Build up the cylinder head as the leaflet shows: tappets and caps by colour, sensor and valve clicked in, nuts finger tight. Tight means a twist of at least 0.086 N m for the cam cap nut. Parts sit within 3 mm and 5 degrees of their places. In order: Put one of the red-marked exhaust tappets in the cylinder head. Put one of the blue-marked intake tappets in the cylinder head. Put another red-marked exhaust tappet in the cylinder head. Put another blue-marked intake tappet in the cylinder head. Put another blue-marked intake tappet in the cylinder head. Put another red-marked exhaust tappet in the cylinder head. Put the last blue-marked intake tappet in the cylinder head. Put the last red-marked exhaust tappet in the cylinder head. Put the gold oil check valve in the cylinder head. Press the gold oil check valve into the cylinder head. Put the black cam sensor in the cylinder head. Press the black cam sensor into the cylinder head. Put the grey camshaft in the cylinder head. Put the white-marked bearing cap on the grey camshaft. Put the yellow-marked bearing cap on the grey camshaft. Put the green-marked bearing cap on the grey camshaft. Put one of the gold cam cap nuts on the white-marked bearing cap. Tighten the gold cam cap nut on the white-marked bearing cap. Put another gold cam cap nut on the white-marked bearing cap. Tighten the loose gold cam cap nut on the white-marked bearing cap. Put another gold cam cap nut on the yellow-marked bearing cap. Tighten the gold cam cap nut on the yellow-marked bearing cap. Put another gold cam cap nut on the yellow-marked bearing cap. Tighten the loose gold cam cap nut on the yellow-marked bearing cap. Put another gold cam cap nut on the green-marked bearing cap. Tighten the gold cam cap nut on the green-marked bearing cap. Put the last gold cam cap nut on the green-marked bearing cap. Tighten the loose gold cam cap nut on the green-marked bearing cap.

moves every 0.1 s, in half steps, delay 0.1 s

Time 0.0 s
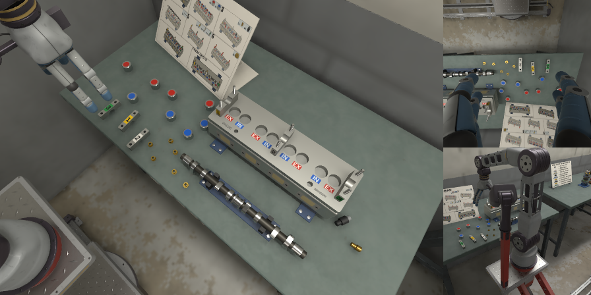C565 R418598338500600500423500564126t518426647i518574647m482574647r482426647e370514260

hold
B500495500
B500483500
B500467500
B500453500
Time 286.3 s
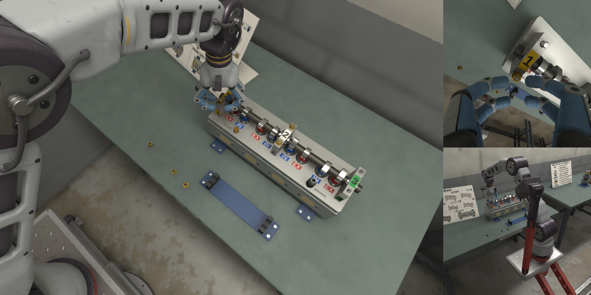C565 R491641352501599485600500509023t519481631i518520631m482519630r482481630e440541293

R516500508498378499500
R515498510498380499500
R511500515498380499500
R507498516500380497500
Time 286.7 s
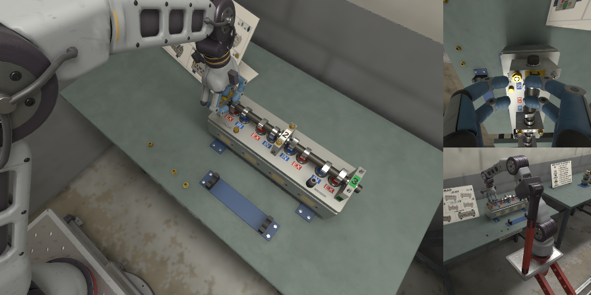C565 R495641354513599490557500582023t519481631i518520631m482519630r482481630e438539292

R504500517500382497500
R500500516500384497500
R497502516500388497500
R494502513501392498500
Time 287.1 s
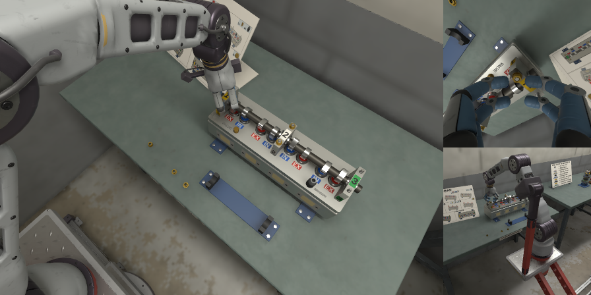C565 R496641358517598504475500597023t519481631i518520631m482519630r482481630e436537289

R493502512501396498500t500503500i500496500m500496500r500503500
R488504511501398498500t500505500i500495500m500495500r500504500
R487506510501398498500i500495500m500495500r500504500
R488504505501398498500t500503500i500495500m500495500r500504500
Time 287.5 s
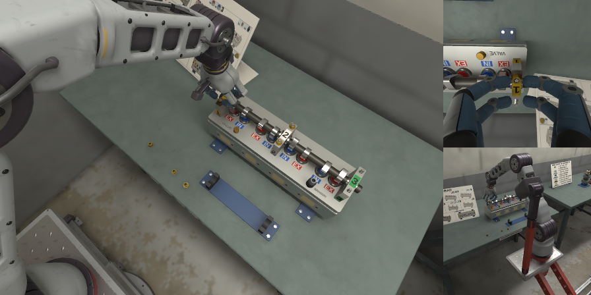C565 R493642361510598516415500553015t519484631i518516631m482516630r482484630e436535286

R486504504500402500500t500503500i500495500m500495500r500504500
R489504504500432500500t500503500i500495500m500495500r500504500
R496502502502470501500t500498500i500500499m500495500r500504500
Rm500495500r500504501
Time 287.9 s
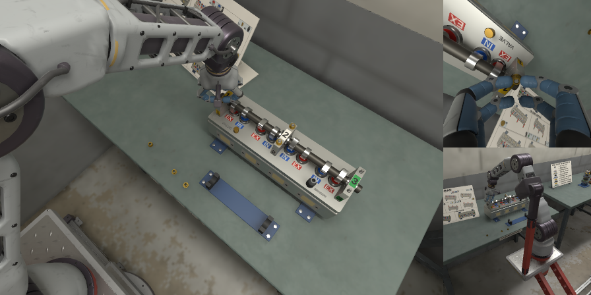C565 R491642362500598520400500498010t519486631i518512631m482510631r482488630e439536286

R500502500500500500500m500495500r500504500
Rr500505500
R500500500500504500500t500504499i500497499m500497498r500503498
R507500498500534500500t500513493i500483491m500484489r500516489
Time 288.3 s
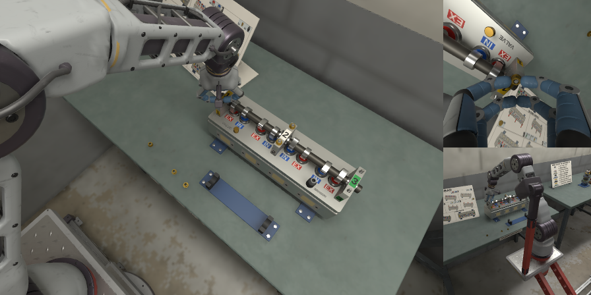C565 R491642362500598520400500497012t519484631i518513630m482506631r482492631e439536286

R513500497500574500500t500521486i500473480m500474477r500526477
R514500496500596500500t500523482i500469473m500470471r500530472
R512500492500602500500m500471473r500529473
R511502491500604500500t499523482i500467472r500530473
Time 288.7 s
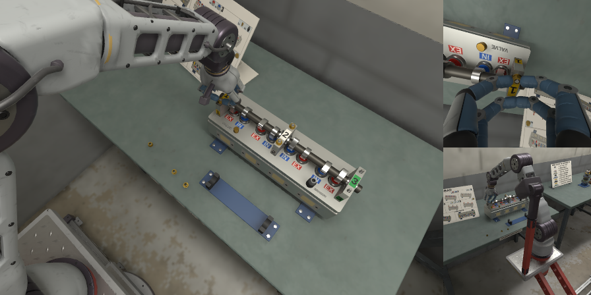C565 R493642362510598517412500548007t520489629i518512630m482504629r482494629e437536286

R509502486500604500500t498521485
R507502485500604500500
R504502485500606500500
R503502484500608500500
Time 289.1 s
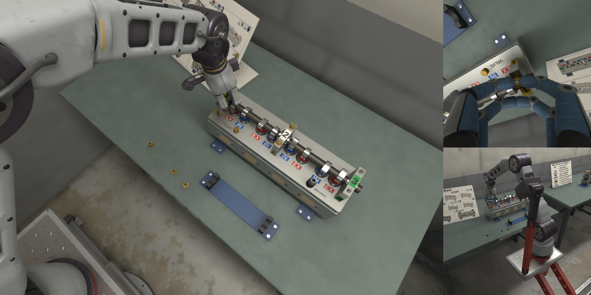C565 R496642359519598506470500595007t516489630i518512631m482504629r482494629e436536288

R501502483500610500500
R499502483500612500500t503521484i500467470m500470472
R494502485500614500500
R490502487500614500500
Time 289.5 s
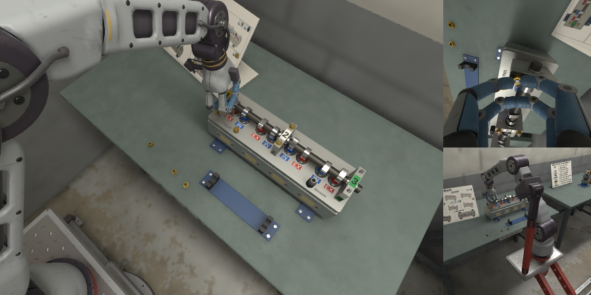C565 R495642355517598491548500588007t519489630i518512631m482504629r482494629e436538291

R486504488499614502500
R485504493499614502500
R483504496500614500500
R483504499500614500500
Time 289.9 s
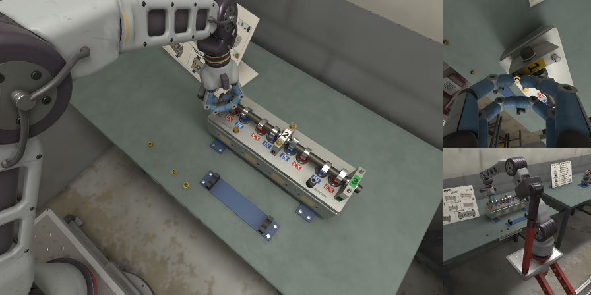C565 R492642352505598481597500524008t521488630i518512631m482504629r482494629e439542294

R485504503499614502500
R485504506499614502500
R487504510500614500500
R488504511500614500500
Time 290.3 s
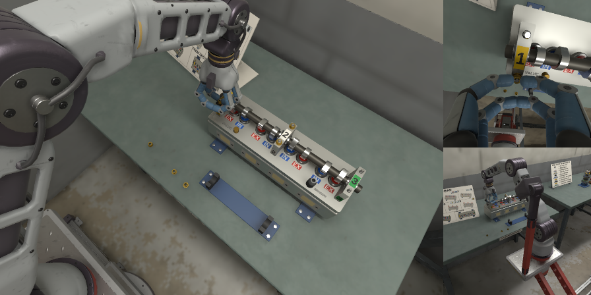C565 R488642353489598484583500445008t521488630i518512631m482504629r482494629e442544295

R491504514502614501500t497522484i500467469
R494504516502614501500
R497504516500614503500
R498504514500614503500
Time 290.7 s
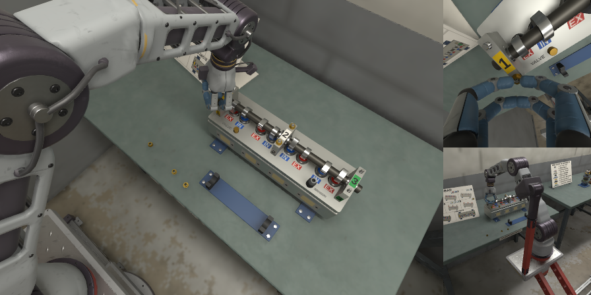C565 R486642357481598497516500401007t517488631i518512631m482504629r482494629e444543292

R503504515500614500500
R504504514500604500500t502517489i501474480m500477482r500523482
R502504507500564503500t501505498i500491496m500492496r500508496
Rt500499500i500499500m500499500r500501500
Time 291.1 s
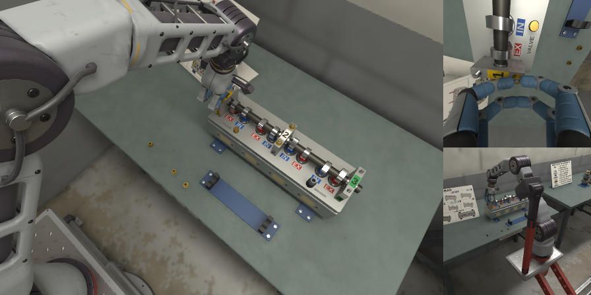C565 R487642360485598511444501417007t518489631i518512631m482504629r482494630e443540289

Ri500501500m500501500r500499500
Rt500498500
Rt500499500i500502500m500500499r500500499
Rt499496501i500504500m500502499r500498499
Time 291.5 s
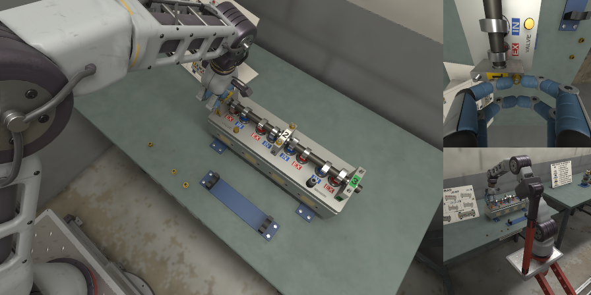C565 R487642360484598512440500420010t517487630i518513631m482506630r482492630e443540288

Rt500491501i500507500m500508500r500492500
Rt500489501m500512501r500490501
Rt501494500i500503500m500511501r500491501
Rt501500499
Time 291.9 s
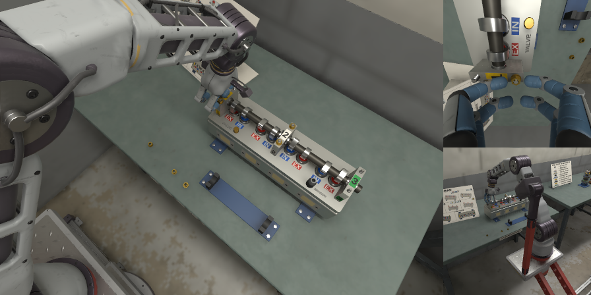C565 R487643360484598512441500419026t517477631i518519631m482514630r482484631e443540289

Rt501503499
Rt501503500
Rt500502500m500501500
hold
Rt500501500
hold
